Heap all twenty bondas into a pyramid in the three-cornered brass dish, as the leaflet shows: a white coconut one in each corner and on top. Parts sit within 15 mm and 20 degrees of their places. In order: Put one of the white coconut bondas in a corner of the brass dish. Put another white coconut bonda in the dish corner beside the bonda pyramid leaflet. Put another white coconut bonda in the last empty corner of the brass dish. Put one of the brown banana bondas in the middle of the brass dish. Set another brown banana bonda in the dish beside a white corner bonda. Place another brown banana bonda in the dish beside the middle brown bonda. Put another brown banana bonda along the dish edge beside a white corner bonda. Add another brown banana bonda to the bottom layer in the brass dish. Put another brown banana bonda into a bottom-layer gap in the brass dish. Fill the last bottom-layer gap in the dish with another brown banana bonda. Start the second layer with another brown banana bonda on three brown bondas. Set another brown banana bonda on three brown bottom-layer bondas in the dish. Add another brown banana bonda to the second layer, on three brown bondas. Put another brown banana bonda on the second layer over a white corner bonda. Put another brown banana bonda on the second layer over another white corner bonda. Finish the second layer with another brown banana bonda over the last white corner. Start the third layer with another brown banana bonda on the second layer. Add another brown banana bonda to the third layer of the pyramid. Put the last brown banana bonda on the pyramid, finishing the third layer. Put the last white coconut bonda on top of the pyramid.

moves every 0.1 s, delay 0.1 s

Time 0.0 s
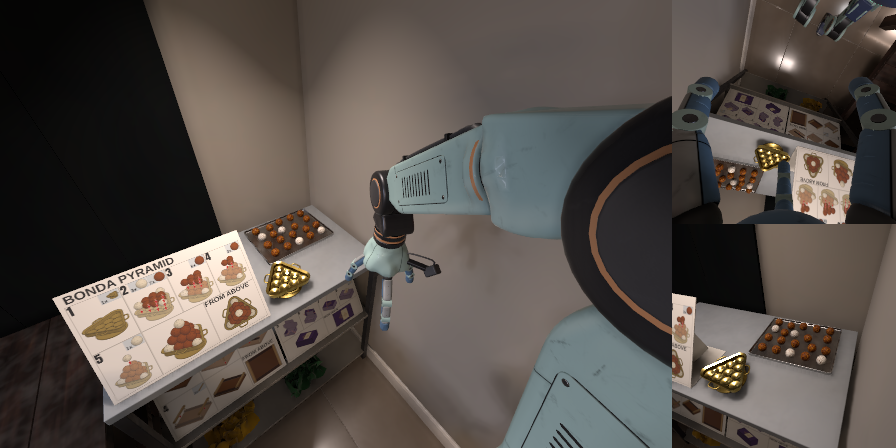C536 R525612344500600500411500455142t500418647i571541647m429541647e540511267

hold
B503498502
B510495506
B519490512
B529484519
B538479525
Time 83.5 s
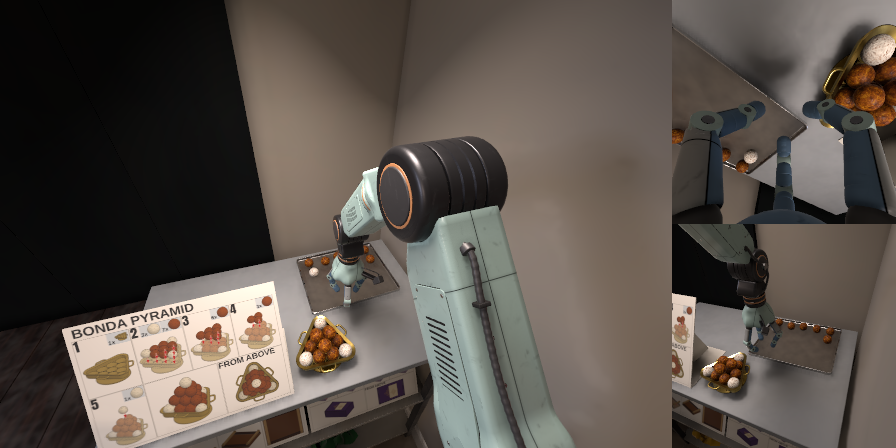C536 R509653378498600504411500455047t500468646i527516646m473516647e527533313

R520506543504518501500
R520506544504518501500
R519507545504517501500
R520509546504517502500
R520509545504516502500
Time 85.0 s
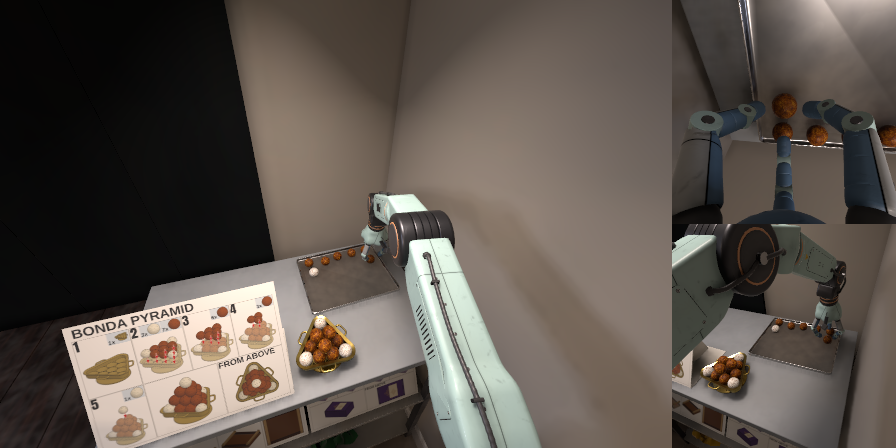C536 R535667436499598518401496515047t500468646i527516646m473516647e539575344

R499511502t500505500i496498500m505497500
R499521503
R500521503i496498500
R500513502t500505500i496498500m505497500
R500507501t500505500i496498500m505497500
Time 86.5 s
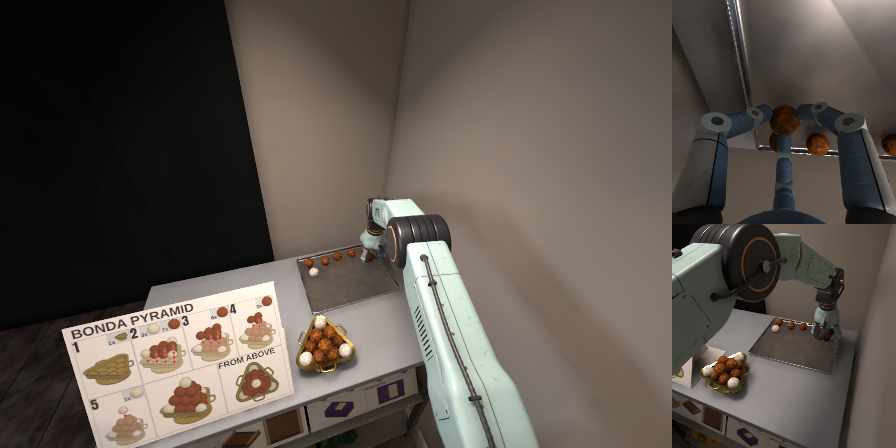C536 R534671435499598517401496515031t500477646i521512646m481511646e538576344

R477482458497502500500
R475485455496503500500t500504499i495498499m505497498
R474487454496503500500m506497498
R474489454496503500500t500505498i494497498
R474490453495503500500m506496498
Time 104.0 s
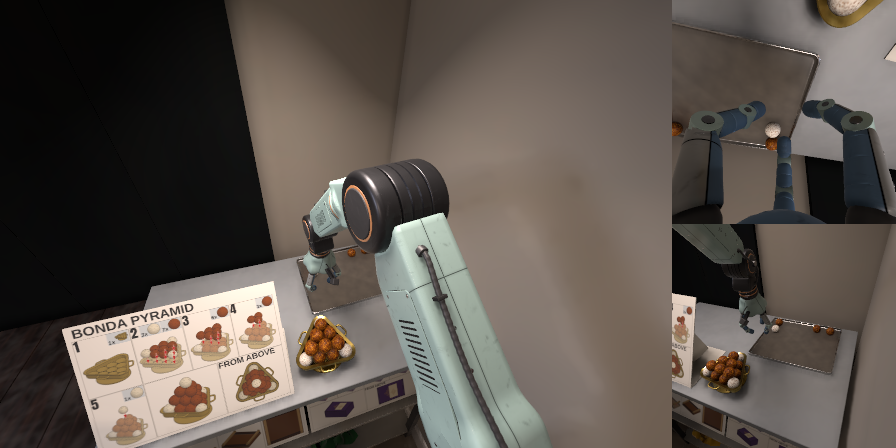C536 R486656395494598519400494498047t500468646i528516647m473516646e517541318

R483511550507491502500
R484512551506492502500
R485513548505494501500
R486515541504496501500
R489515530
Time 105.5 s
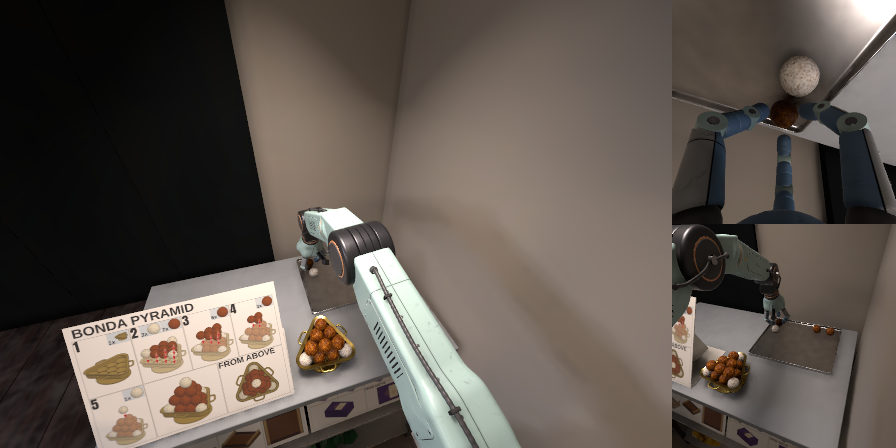C536 R475673431489595529402494482039t500473646i523514647m475514646e511579338

R499507502t500504500i496497500m503498500
Rt500505500i495497500m503498500
Rt500501500i499499499m500500501
Rt500503498i495497497m504498498
Rt500504497i493496496m507496497
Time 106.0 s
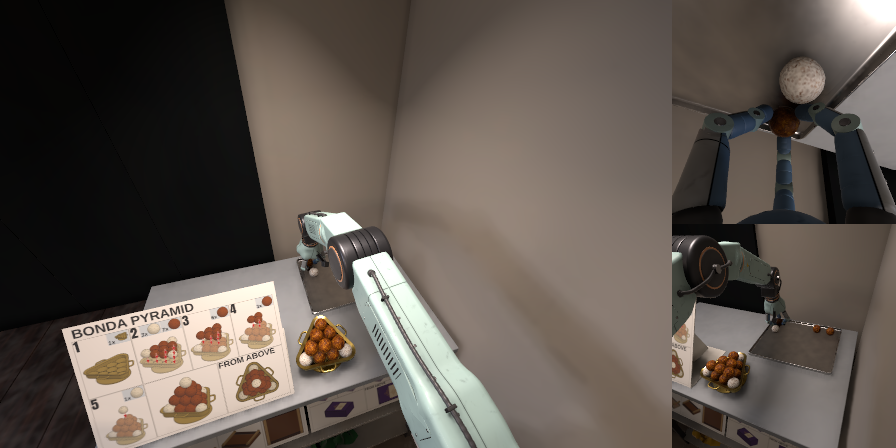C536 R474676432488595529402493482032t500477647i520511647m477513647e511583339

Rt500505498
hold
R500499500t500505499
R500495500
R501489499
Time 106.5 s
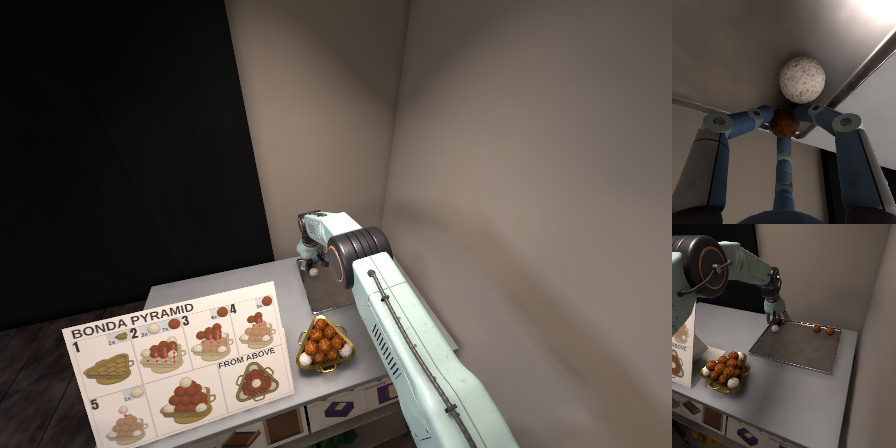C536 R474675432488595529402493482030t500478646i519511646m479512646e511583339

R502481491
R504476481499500500500
R506474469497501499500
R508477460496502498500
R509480456495503498500
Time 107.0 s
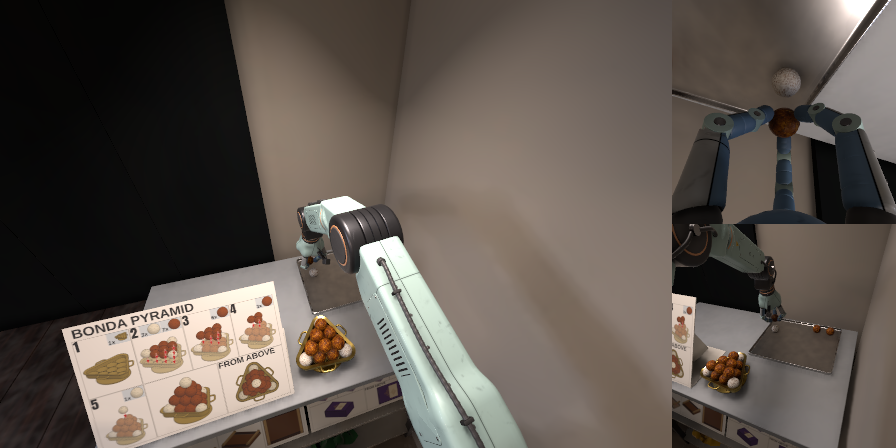C536 R476664422489596527402494483029t500479646i519511646m479512646e512568334

R510483453493504498500
R510484451493504498500
R510485451493504498500
R510487452492504498500
R510489452492504497500
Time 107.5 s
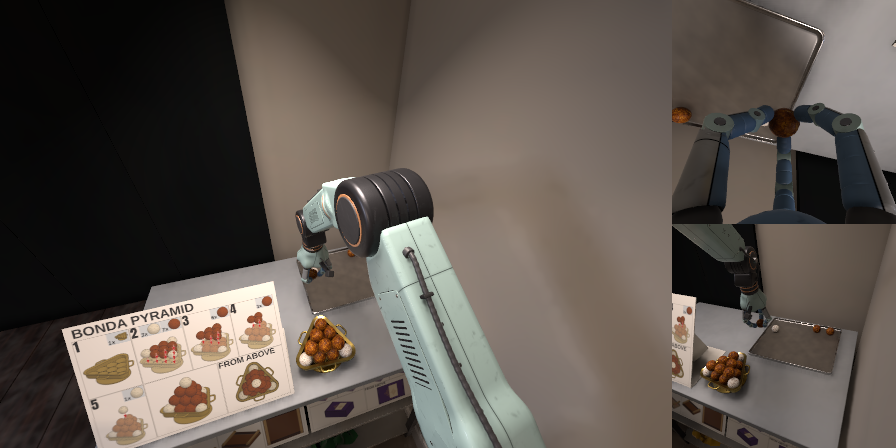C536 R482654393494599516400495492029t500479646i519511646m479512646e515542319

R510490452492504497500
R510490452492504498500
R510492452493503498500
R509494453494503498500
R509496456495503498500
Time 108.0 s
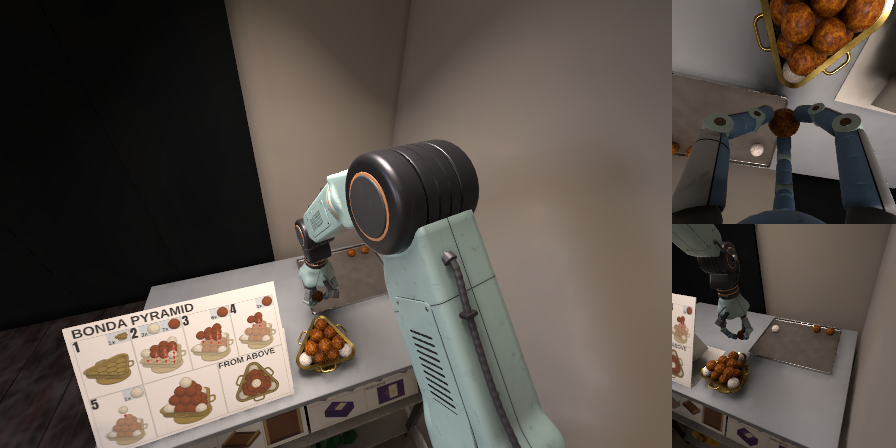C536 R487650368498600505400498499028t500479646i518511646m479512646e518532308

R508499463496502499500
R506504471
R504509479
R502511489
R501511497499500499500
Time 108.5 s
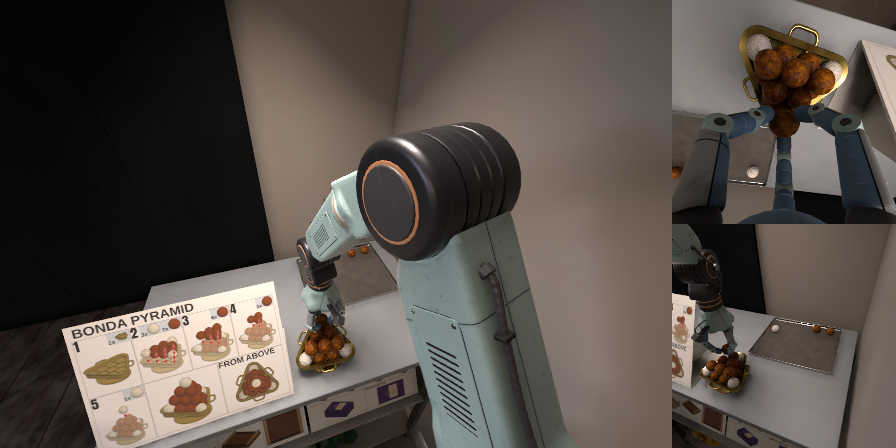C536 R491653351499600501400499501028t500479646i518511646m479512646e520526300

R500507500
hold
hold
R501501500i496498499m504498499
R501502499t500501500i499499500m501499500
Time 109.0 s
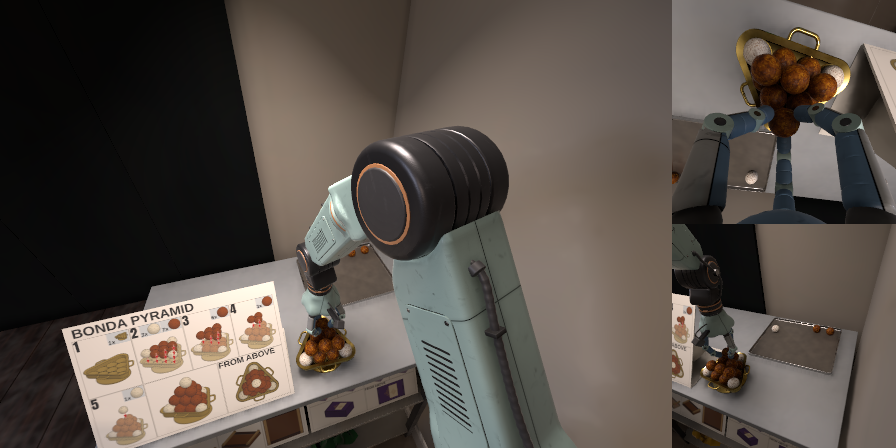C536 R491654351500600500400500501028t500479646i518511646m479512646e519527301

R501502499t500499500i501501500m499501500
R500499500t500496500i503501500m497502500
R500491500t500495500i504502500m496503500
R500483502t500491500i507504500m493504500
R503480509t500493500m496502500
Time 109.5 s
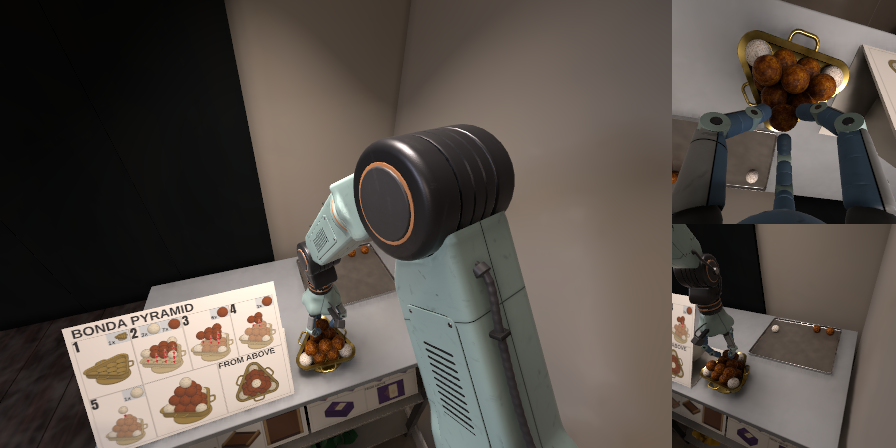C536 R491652351500600500400500501036t500475646i522512646m476514646e520526300

R506482519501500501500
R509489533503500501500
R512496543504501500500
R514502549505501501500
R515505549506501501500
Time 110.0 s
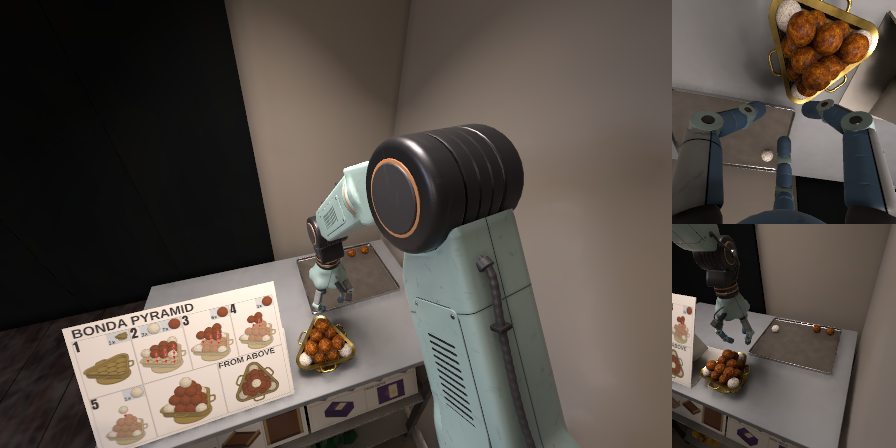C536 R497646370499600506400499502047t500469646i527515646m473516646e523528305

R515507548507501501500
R514509549507501501500
R514510548507501501500
R514511549508501501500
R514511548508501501500
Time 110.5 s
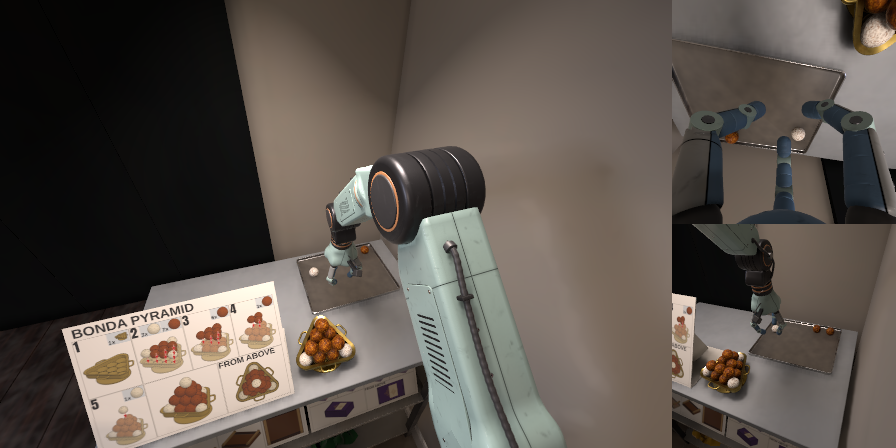C536 R504650395497599516400497503047t500469646i527515646m473516646e525536316

R514512548508501501500
R513513548508501502500
R513514548507501502500
R513515547506501501500
R512516547506501501500
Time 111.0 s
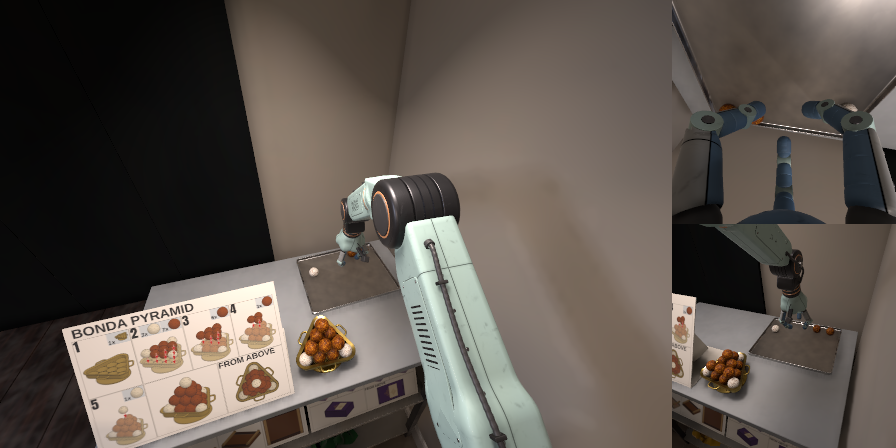C536 R512657422495596528400494504047t500469646i527515646m473516646e528550330

R512517544505501501500
R510517538
R506516528502500500500
R502513517
R501507508
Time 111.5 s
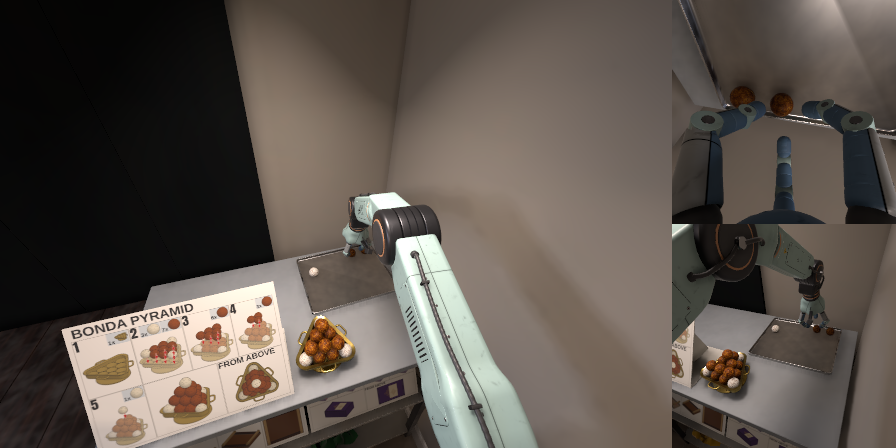C536 R517666442495594533400493505047t500469646i527515646m473516646e531571341

R500502502
hold
hold
R499512505t500504500i497498500m503498500
R499523509
R499523508t500504500i497498500
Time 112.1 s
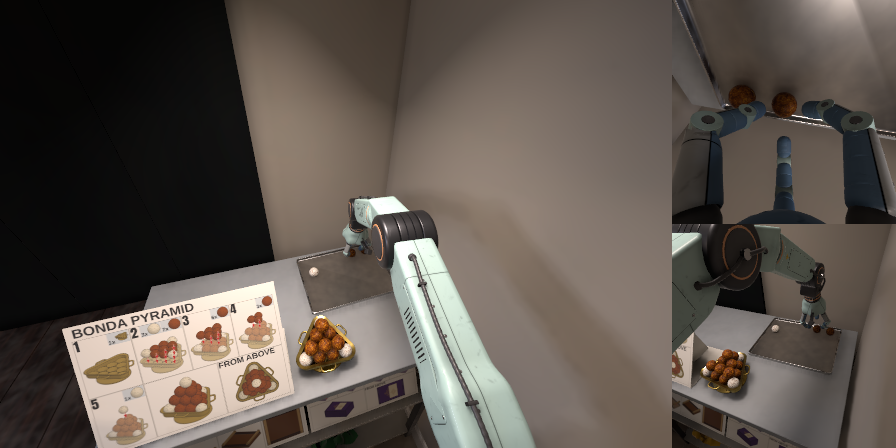C536 R517669444495594534400493505046t500469646i526515646m473515646e531577344

R499514505t500504500i496498500m503498500
R499507502t500504500m503498500
Rt500504500i496498500
Rt500504500i496498500m503498500
Rt500499500m503498500
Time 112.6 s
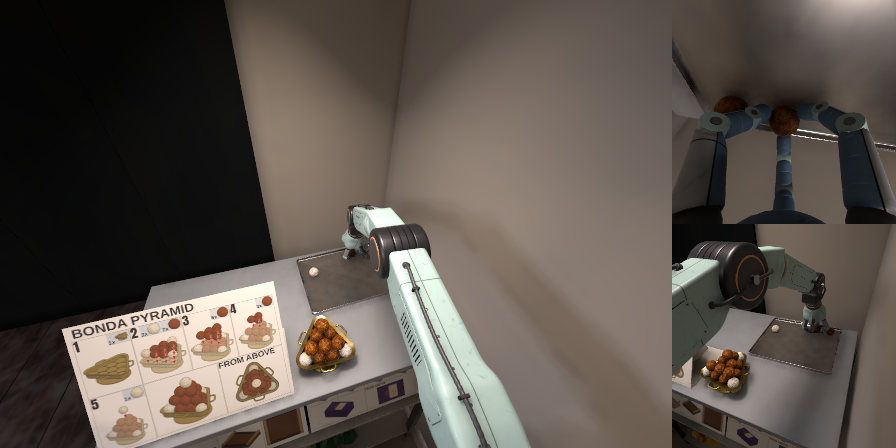C536 R517676446495594534400493505034t500476646i522513646m478513646e531585345

Ri501500500
Rt500503499i497498499m503499499
Rt500507498i493496497m506497497
R500499500t500505499i495497498m504499498
R500494500i495497498m503498499
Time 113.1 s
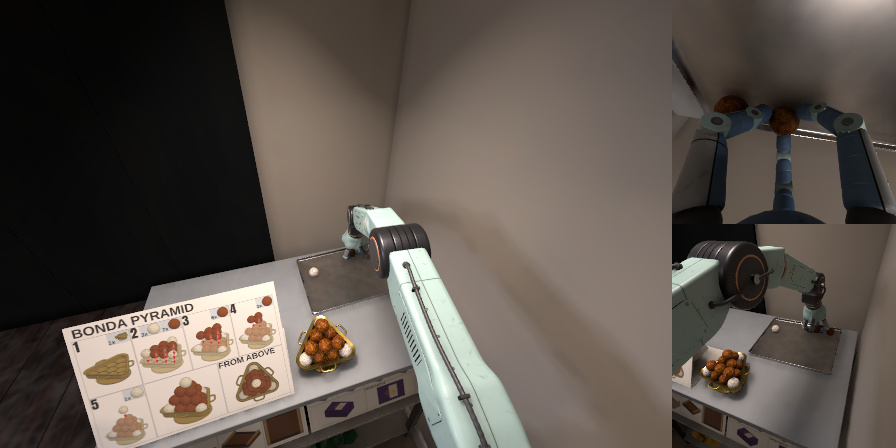C536 R517676446495594534400493505031t500477646i521512647m479512646e531585345

R500487497
R501482487
R501478474499500500500
R500477462498499499500m504498498
R499478454496498499500m505498498
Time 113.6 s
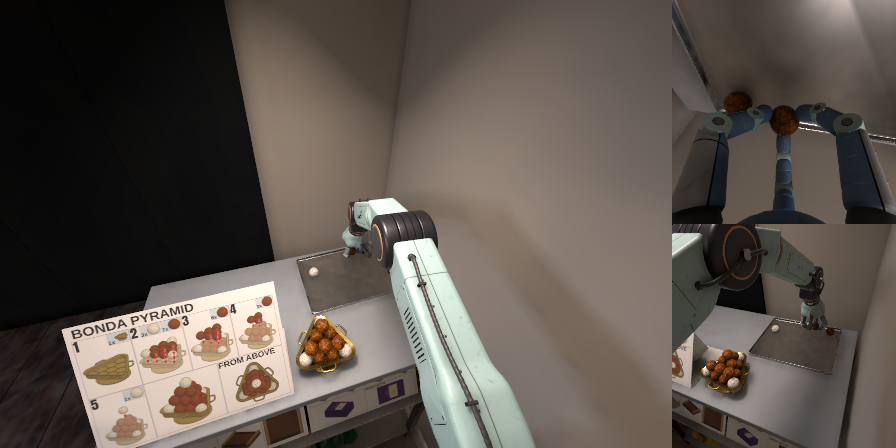C536 R517668440495594534400493505031t500477646i520512646m479512646e531572342

R498479450495498499500t500504499i495497498
R497480449495498499500t500505498i494497498m506497498
R496481448494497498500
R494482449493497498500
R492483449493497498500
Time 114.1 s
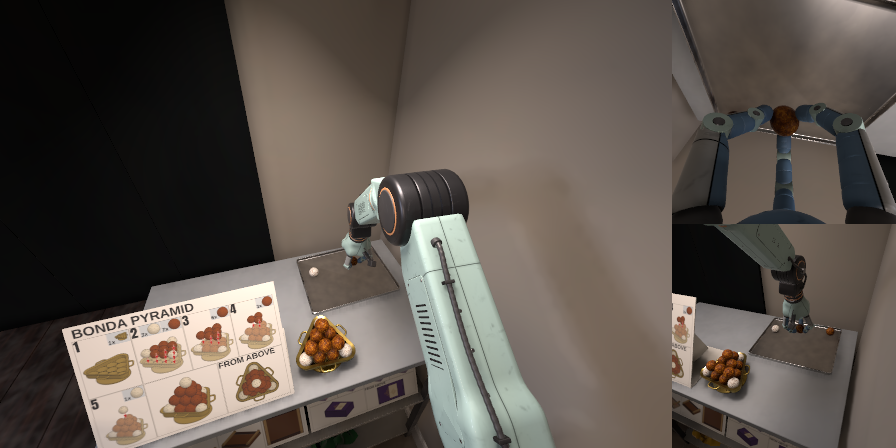C536 R515656411496597526400495501029t500478646i519512646m480512646e529543324

R492484450493497499500
R490485449493496499500
R489485449493496498500
R487487451493497498500
R485488451493497498500
